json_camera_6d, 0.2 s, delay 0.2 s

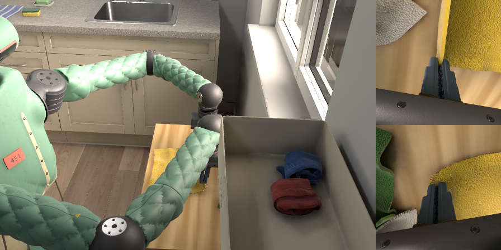R 52 183 1302, -9 82 56, -100 -7 -6, 3. L 59 67 1475, -9 82 56, -100 -9 -2, 3. Camera 933, 3 -83 -56
{"right": {"position": [0.052, 0.183, 1.302], "rotation": [0.010, 0.564, -0.826, -0.996, -0.066, -0.057], "gripper": 0.003}, "left": {"position": [0.059, 0.067, 1.475], "rotation": [-0.032, 0.562, -0.827, -0.995, -0.093, -0.025], "gripper": 0.003}}

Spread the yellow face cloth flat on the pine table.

{"right": {"position": [0.013, 0.157, 1.282], "rotation": [0.050, 0.565, -0.823, -0.996, -0.035, -0.084], "gripper": 0.005}, "left": {"position": [0.019, 0.042, 1.454], "rotation": [-0.028, 0.562, -0.826, -0.996, -0.087, -0.026], "gripper": 0.006}}
